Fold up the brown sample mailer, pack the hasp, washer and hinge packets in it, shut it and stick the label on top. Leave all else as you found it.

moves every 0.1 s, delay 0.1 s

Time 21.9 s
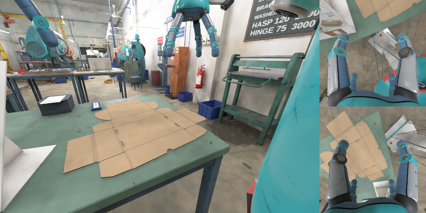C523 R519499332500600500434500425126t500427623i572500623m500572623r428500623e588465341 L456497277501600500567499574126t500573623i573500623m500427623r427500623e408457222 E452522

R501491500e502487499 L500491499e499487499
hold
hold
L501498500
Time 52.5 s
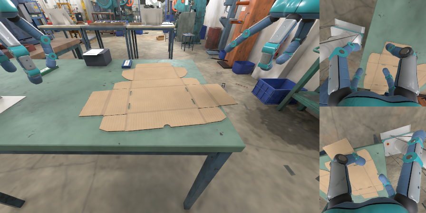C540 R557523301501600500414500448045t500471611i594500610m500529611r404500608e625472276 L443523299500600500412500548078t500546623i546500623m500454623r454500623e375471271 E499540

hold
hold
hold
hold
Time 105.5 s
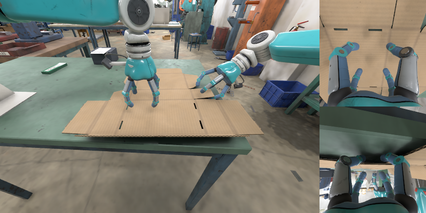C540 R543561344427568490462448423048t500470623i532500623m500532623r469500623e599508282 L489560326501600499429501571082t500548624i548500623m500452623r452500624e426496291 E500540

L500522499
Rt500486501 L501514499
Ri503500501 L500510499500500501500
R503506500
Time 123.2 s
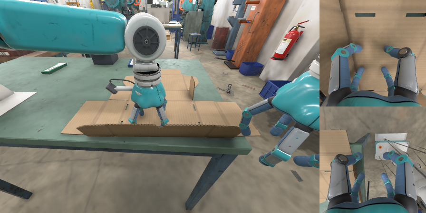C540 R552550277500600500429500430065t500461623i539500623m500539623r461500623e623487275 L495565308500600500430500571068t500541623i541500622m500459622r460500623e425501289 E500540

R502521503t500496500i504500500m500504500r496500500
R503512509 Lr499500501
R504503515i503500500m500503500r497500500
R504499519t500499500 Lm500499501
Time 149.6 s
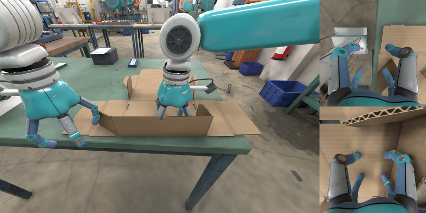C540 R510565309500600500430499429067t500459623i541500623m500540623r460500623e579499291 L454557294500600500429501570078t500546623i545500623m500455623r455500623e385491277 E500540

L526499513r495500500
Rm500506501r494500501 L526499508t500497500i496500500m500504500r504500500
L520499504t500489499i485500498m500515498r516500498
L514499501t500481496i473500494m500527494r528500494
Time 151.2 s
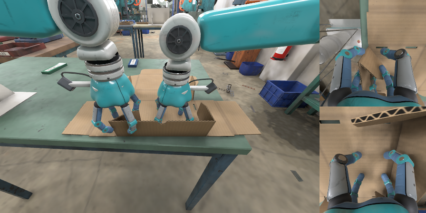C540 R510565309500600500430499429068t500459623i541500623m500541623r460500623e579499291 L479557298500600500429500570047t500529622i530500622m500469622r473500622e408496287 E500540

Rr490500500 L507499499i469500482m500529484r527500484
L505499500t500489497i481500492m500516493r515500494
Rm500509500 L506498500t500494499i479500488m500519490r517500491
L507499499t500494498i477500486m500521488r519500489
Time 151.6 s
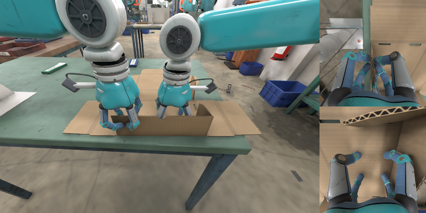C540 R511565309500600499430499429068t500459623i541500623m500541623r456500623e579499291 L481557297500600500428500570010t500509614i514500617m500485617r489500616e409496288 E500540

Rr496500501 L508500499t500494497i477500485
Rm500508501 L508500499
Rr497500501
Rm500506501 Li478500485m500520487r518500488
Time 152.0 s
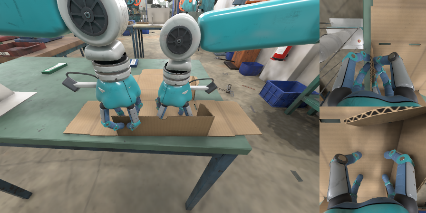C540 R511565309500600500430500429071t500459623i542500623m500543623r456500623e579499291 L481557297499600500428500570009t500508615i514500618m500486618r489500616e410496288 E500540

Rm500505501r498500501 Lt500495497i478500486m500519488r518500489
Lt500496497i479500486r517500489
Rm500504501r499500501 Lt500496498i479500487
Li480500487m500518489r516500490
Rm500503501r500500501 Lt500497498
Ri502500502r501500502 Li481500488m500517490r515500491
Rm500502502 Lt500497498
Rr502500502 Lt500498499i482500489m500516491r514500492
Rm500501501
Ri501500501m500500501r502500501
Rr502500500
Li483500490m500515491r513500492
Rm500499500r503500500 Lt500498499
Ri500500501r503500500 Lm500514492r513500493
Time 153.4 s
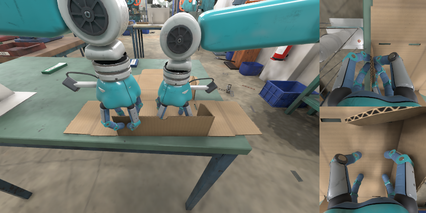C540 R511564309500600500430500429071t500459623i542500624m500544624r457500624e579499291 L481556297499600500428500570010t500509616i514500618m500486618r489500617e410496288 E500540

Ri499500500m500498500 Li484500490r512500493
Rr504500500 Lt500499499
Rm500497500 Li484500491
Rm500497500r504500500
Ri499500500m500497500 Lt500498499i484500490
Rm500497500r504500499 Lt500497499i482500489m500515491r514500492
Rm500496500 L506501499t500497498m500516490r514500491
Ri498500500r505500499
Ri498500501r504500500 Lt500498499m500515491r513500492
Li483500490
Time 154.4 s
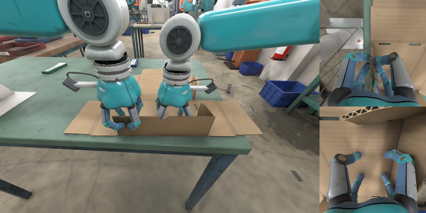C540 R510565309500600499430499429070t500458623i542500623m500541623r460500622e579499291 L482556297499600500428500570010t500509616i514500618m500486618r489500617e410496288 E500540

Rm500497501r502500501 L505500500t500499500i485500492m500513493r511500494
Ri497500501 L504499500t500505504i494500498m500505499r502500500
L502498501t500512506i506500503m500494504r491500505
Rr501500501 L499496502t500514507i510500505m500491505r487500506
L496494503t500515504i516500504m500484504r481500505
L493493503i515500503m500485503r482500504
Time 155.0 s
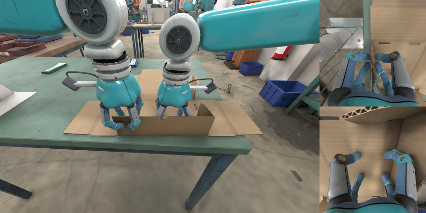C540 R510565309499600499430499429069t500459623i542500623m500541623r460500623e579499291 L481555297500600500429500570027t500520622i520500622m500480622r481500622e408496288 E500540

Rr500500501 L492492503m500487501r486500502
Ri496500501 L492491504i502500500r490500501
L493489503m500497500r501500499
Rm500496501 L494487503i497500499m500501500r505500499
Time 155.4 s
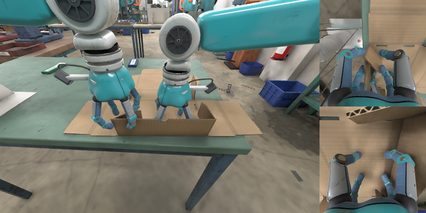C540 R510565309499600499430499429069t500459623i542500623m500541623r460500623e579499291 L478552299500600500429501570049t500528623i531500624m500465624r465500624e405493288 E500540

Rr499500501 L495485503m500504499
L496484503m500506499r504500500
Ri496500501 L497487503i499500500m500507499
Ri495500501r498500501 L498493502
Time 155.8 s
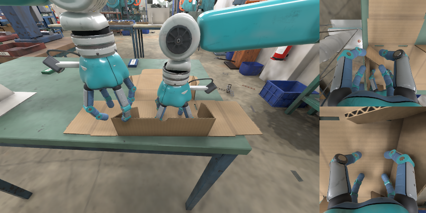C540 R510565309499600499430499429069t500459623i542500623m500541623r460500623e579499291 L476546300500600500429500570047t500528623i528500623m500468623r471500623e404490288 E500540

Lr501500500
Rm500496500 Lm500502500
hold
Rr497500500
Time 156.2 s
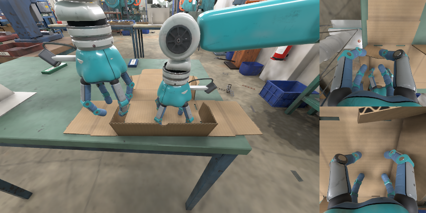C540 R510564309499600499430499429069t500459623i542500624m500541624r460500623e579499291 L475545300500600500429500570043t500528623i528500623m500472623r472500623e403489288 E500540

Ri495500500
L500499499
Rr497500501
Rm500497500 L500499499
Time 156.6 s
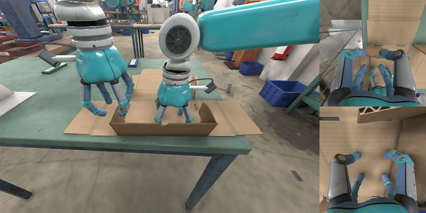C540 R510565309500600499430499429069t500459623i541500623m500541623r460500623e579499291 L476545300500600500429500570042t500528623i528500623m500472623r472500623e403489288 E500540

Ri495500500r496500501
hold
L499499502t500496500i496500500m500504500r504500500
L496496512t500498500i496500499m500504499r505500499
Rm500497500 L494492524t500494498i491500497m500510497r510500497
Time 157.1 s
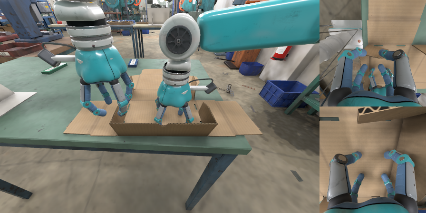C540 R510565309500600499430499429069t500459623i541500623m500541623r460500623e579499291 L475545302500600500429500570038t500526623i526500623m500474623r474500623e403489288 E500540

Rr496500501 L494490534t500499500i499500500m500502500r502500500
L496490542t500496499i495500499m500505499r505500499
Rm500498500r495500501 L499490555500499501500t500501501i502500501m500497501r497500501
L502490566501497501500t500499500i497500500m500503499r503500499
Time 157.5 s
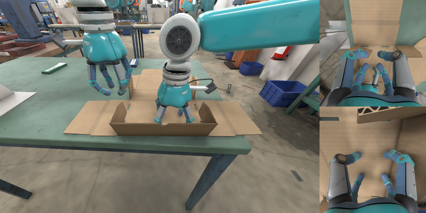C540 R510565309500600500430499429069t500459623i541500623m500541623r460500623e579499291 L473541320500600499428500570030t500523622i521500622m500479622r479500622e407485291 E500540

L504491564501496500500t500501501i502500501m500497501r497500501
L505494554501497500500t500501501i502500501m500498501r499500501
L503504531501498500500t500497499i497500499m500503499r504500499
L501515511t500501500i501500500m500499500r499500500
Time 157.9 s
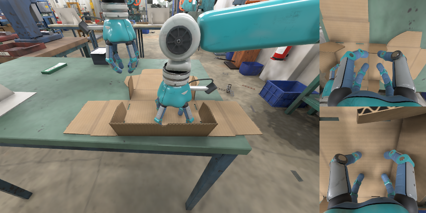C540 R510565309499600499430499429068t500459623i541500623m500540623r459500623e579499291 L475539342500600499425500567033t500523623i522500623m500477623r478500623e420482294 E500540

Ri495500501 L499526501t500496499i495500499m500505499r505500499
Rr495500501 L500531500t500500501i501500501m500498501r498500501e504513498
Rm500499500 L500529500i501500501m500499501
L500521500t500498501i498500501m500502501r502500501
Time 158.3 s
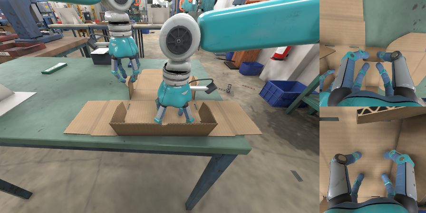C540 R510565309500600499430499429068t500459623i541500623m500540623r459500623e579499291 L475551342500600500425500566030t500522623i521500623m500479623r479500623e422488293 E500540

L500511500t500495500i496500500r504500500
Ri496500501 L500503500m500505500r505500500
Lt500495500i495500500m500505500r505500500
Rm500500501r495500502 Lt500495500i496500500m500505500r505500500
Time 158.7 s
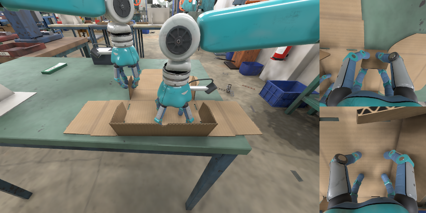C540 R510565309500600500430500429068t500459623i541500623m500540623r459500623e579499291 L475554342500600500425500566021t500517623i517500623m500482623r483500623e423490293 E500540

Lt500495500i496500500m500505500r505500500
Lt500495500i495500500m500505500r505500500
Lt500495500i495500500m500505500r505500500
Lt500495500i495500500m500505500r506500500
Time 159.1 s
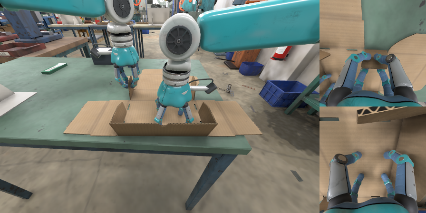C540 R510565309500600500430500429068t500459623i541500623m500540623r459500623e579499291 L475554342500600500425500566010t500511623i512500623m500488623r488500624e422490293 E500540

Rm500501500 Lt500495500i495500500m500506500r506500500
Rr494500501 Lt500500499i495500500m500506500r501500500
Ri497500500 Lt500498499i498500499m500503499r503500498
Lt500495497i493500496m500506496r509500495
Lt500491496i489500493m500510493r514500493
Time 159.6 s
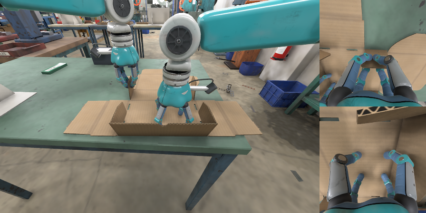C540 R510565309500600500430500429068t500459623i541500623m500540623r459500623e579499291 L475554342500600500425500566005t500510624i510500624m500491624r490500624e422489293 E500540

Lt500489494i486500491m500514491r516500491
Rm500502501 Lm500513492
Ri497500501 Li487500493
Lt500491495
Rr494500501
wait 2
Ri498500501m500503500 L499497497502502500500
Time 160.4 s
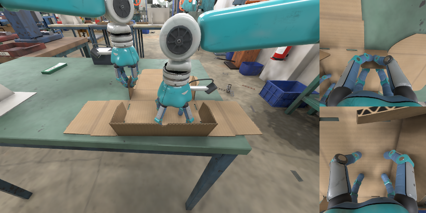C540 R510565309499600500430499429068t500459623i541500623m500540623r459500623e579499291 L475554342500600500425500566002t500508623i509500623m500492623r491500623e422490293 E500540

L498496493504504500500
L498496491505504500500
L499497490506503500500
L499498489506502500500
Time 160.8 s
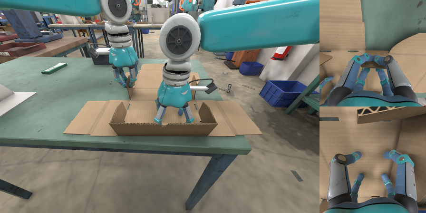C540 R510565309500600500430499429069t500459623i541500623m500541623r459500623e579499291 L474554340500600507428495570002t500508623i509500623m500492623r492500623e416489292 E500540

Rr493500501 L499498488506501500500
L501499487506501500500
L502499486506501500500i488501493r513501493
Rm500500501 L502500486506500500500
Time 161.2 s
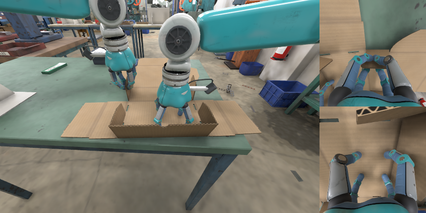C540 R510565308500600499430499428071t500459623i542500623m500543623r459500623e579499291 L474553336500598517429488570003t500508623i508500623m500492623r492500623e411489291 E500540

L502501486507500500500
L502503486506500500500
Rm500499500 L501505485505501500500
Ri496500500m500498500 L501507485504501500500
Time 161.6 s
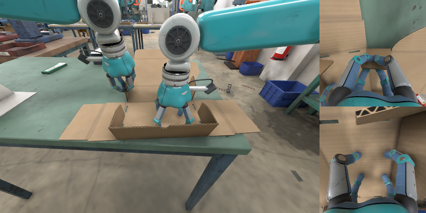C540 R510565308500600499430499428071t500459623i542500623m500543623r459500623e579499291 L474553332499596528429480567003t500508623i508500623m500492623r492500623e407490289 E500540

L501508486502501499500i488501493r512501493
L501510487501501499500i488501493r512501493
Ri495500500m500497500 L501511488501501500500i489501493r512501493
L501512489501500501500i489501493r512501494
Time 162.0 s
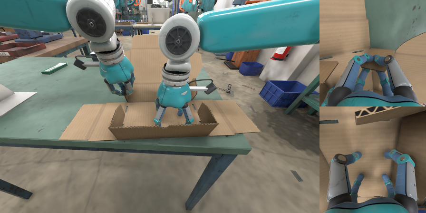C540 R510565308499600499430499428071t500459623i542500623m500543623r459500623e579499291 L474554329500594535429476566003t500508623i508500623m500492623r493500623e405492288 E500540

Ri495500501m500496500 L501513489500500500500i489502493r512502494e501505499
L500515490500501500500i489502494r511502494
L500515492i489502494r512502494
Ri495500501m500496500 L500517493i488500493r513500492
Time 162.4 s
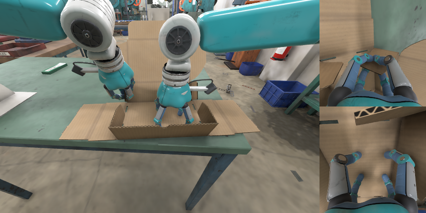C540 R510565308499600499430499428070t500459623i542500623m500542623r458500623e579499291 L474556326500592539429472565003t500508623i508500622m500492623r493500623e405492288 E500540

Ri495500501r495500502 L500518494
L499518496
Rm500497501r496500502 L499518498
Rr496500501 L499517500
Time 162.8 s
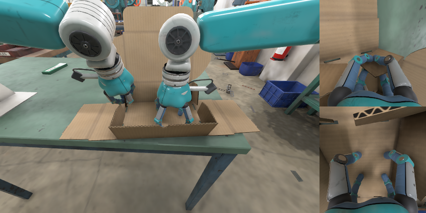C540 R510565309500600500430500428068t500459623i541500623m500540623r458500623e579499292 L474558324500592539429473565004t500508623i507500622m500491623r493500622e405494288 E500540

Rm500501500r497500501 L499516502
L499515504
L499514505
Rm500502500
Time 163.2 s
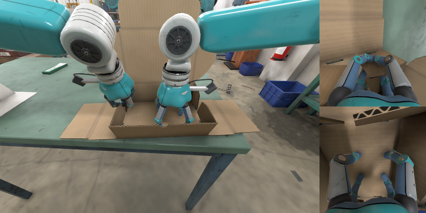C540 R510565309500600500430500429067t500459623i540500623m500540623r457500624e579499292 L474560323500592539429473565004t500508622i507500622m500491623r493500622e405495288 E500540

Ri497500500r499500500
Rm500502500
hold
R501506503i498500501m500502500r500500501e499499500 Lt500488494i485500491m500518489r516500491
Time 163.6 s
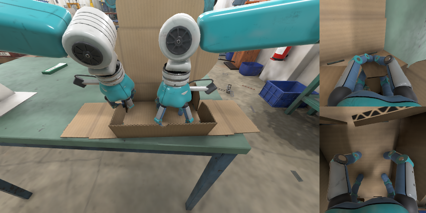C540 R510565309500600500429500429068t500459623i540500623m500540623r457500623e579499292 L475561323500592538429473565004t500508622i507500622m500491623r493500622e405495287 E500540

R501496509r501500501 L499506505497500501500t500480487i475500481m500528478r526500480
R502482515t500496500i503500501m500507500r496500501 L499504504496500500500t500475480i468500471m500535468r533500470
R505459514t500487500i514500500m500513500r488500500 L499501502495501500500t500475481r534500470
R510444509t500496500i506500499m500503500r498500499 L499500500
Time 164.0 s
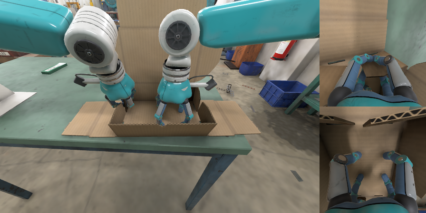C540 R511560312500600499429500429073t500457623i540500624m500544623r455500624e579493292 L474561323500593536429475566002t500507622i507500622m500492623r493500622e405495287 E500540

R521448505t500491500i512500499m500508500r493500499 L499501500497500500500
R534462503t500487500i515500499m500513500r488500499 L500501500497500500500
R545474502t500481500i520500500m500519500r481500500
R552483500500500501500t500495501i503500500m500502500r498500500
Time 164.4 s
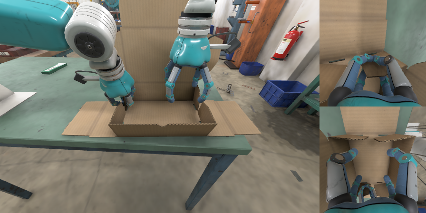C540 R522540314500600500430500429099t500443624i555500623m500556624r444500624e593484292 L474560324501594533429477567002t500507622i507500622m500492623r493500622e405494287 E500540

R558491500499500504500t500497500i504500500m500504500r496500500
R563498501499500508500t500492499i509500499m500509499r491500499
R570502501499499514500t500491500i513500500m500513500r487500500e569497454
R573503501500499519500t500491499r490500499e567494444
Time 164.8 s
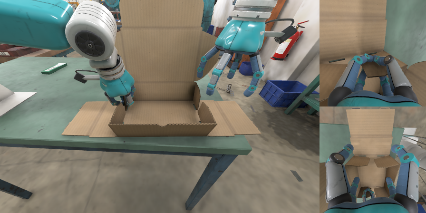C540 R548537315491600499430493429119t500433624i566500624m500566624r434500624e620482278 L474560324501594533429477567002t500507622i507500622m500492623r493500622e405494287 E500540

R572503500500499521500i504500500m500504500 L499502498
R569504500500499520500 L499502498499500498500
R558506500500499516500 L498503498499500496500
R546511500500499511500 L497503498499500495500i468500470m500534469r534500468
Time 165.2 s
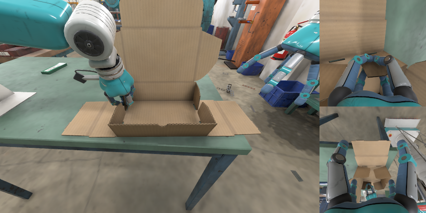C540 R577539315462592499436473428126t500427623i573500623m500573623r428500623e639480256 L474560324502594533429479567002t500507622i507500622m500492623r493500622e404494287 E500540

R531531500500500506500 L496503498499500493500
R520549499500500502500 L496503498499500491500
R508542498 L495503498500500490500
R502524499 L495503498500499489500
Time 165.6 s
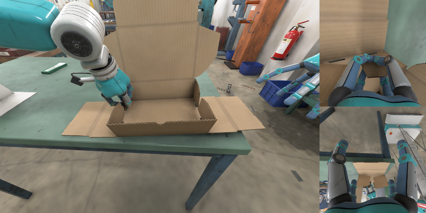C540 R589554315454589498439467428126t500427623i573500623m500573623r428500623e640488252 L473560323513594533427486567001t500507622i507500622m500492623r493500622e397495283 E500540

R498511499 L494503498499499488500
R494506499 L495503498499500488500
R485502499e497500506 L496503498499500492500
R477499499
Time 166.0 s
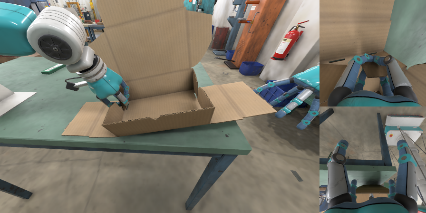C540 R587559315454589499439468428126t500427623i573500623m500573623r428500623e639489254 L472560324527590534426497567001t500507622i507500622m500492623r493500622e391497279 E500540

R477498500
R480499500
R485497499500500501500 L500503499499499501500
R489496499 L501503499499499504500
